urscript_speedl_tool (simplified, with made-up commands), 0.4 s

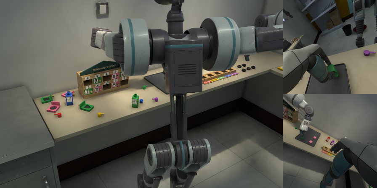R 602 571 1521, 0 100 -1, -40 1 92, 119, tips 21 -14 152, 30 130 154, 6 130 155. L 218 823 1638, -1 100 0, -80 -1 61, 14, tips 21 -33 153, 24 -81 155, 9 -55 80. Camera 897, 1 49 87, 100 -2 0

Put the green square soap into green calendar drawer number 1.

right: speedl(in_tool([0.000, 0.000, 0.000, 0.00, 0.00, 0.00]), a=5)
right: rq_move(0)
right: set_thumb([0.000, 0.000, 0.000])
right: set_index([0.000, 0.000, 0.000])
right: set_middle([0.000, 0.000, 0.000])
left: speedl(in_tool([0.239, 0.115, -0.001, 0.01, -0.01, -0.69]), a=5)
left: rq_move(255)
left: set_thumb([0.000, 0.000, 0.000])
left: set_index([0.000, 0.000, 0.000])
left: set_middle([0.000, 0.000, 0.000])
